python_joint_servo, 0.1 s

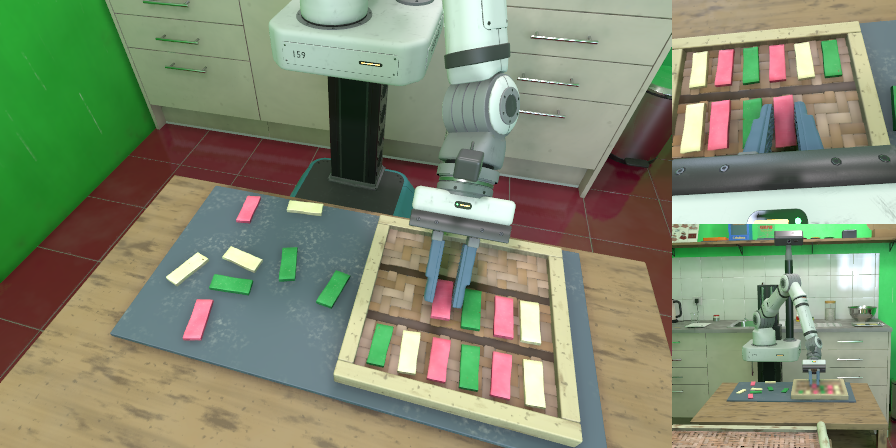R joints -37 50 100 67 -26 -39, 657 336 821, 72 3 -70, 5 -100 0, 21. Torso joints 485. Camera 955 308 1242, -64 -23 -73, -31 95 -2
arm.servo_j([-0.645, 0.880, 1.749, 1.166, -0.456, -0.681])
arm.gripper.move(0.021)
torso.move(0.485)

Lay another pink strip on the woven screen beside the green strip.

arm.servo_j([-0.649, 0.894, 1.739, 1.162, -0.460, -0.673])
arm.gripper.move(0.017)
